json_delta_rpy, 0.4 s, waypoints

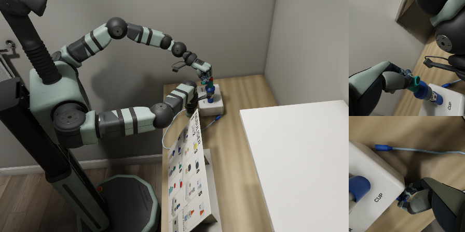R 591 6 835, 41 76 -51, -34 -40 -85, 9, tips 11 27 104, 19 48 105, 5 50 105, -8 36 47. L 664 -20 999, 19 -23 -95, -58 75 -30, 0, tips 29 -55 86, 17 -35 53, 5 -34 54, -8 -32 50. Base. Camera 220 -884 1755, 20 68 -70, 91 -39 -12

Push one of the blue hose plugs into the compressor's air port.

{"right": {"position": {"x": 6.1, "y": -2.5, "z": 0.2}, "rotation": {"roll": 0.0, "pitch": -0.1, "yaw": -0.3}, "grip": 0.00, "thumb": {"thumb_x": 5.1, "thumb_y": 23.3, "thumb_z": -8.9}, "index": {"index_x": -2.4, "index_y": -12.0, "index_z": -4.9}, "middle": {"middle_x": -0.5, "middle_y": -12.0, "middle_z": -6.0}, "ring": {"ring_x": 0.0, "ring_y": -0.4, "ring_z": 0.4}}, "left": {"position": {"x": -1.9, "y": 1.1, "z": -18.8}, "rotation": {"roll": 0.7, "pitch": 1.8, "yaw": 0.1}, "thumb": {"thumb_x": -0.1, "thumb_y": -0.5, "thumb_z": 0.3}, "index": {"index_x": -0.2, "index_y": 0.2, "index_z": -0.1}, "middle": {"middle_x": 0.4, "middle_y": 0.8, "middle_z": 0.8}, "ring": {"ring_x": 0.0, "ring_y": 0.0, "ring_z": -0.1}}, "base": {"forward": 0.1, "left": 0.0, "turn_left": 0.0}}
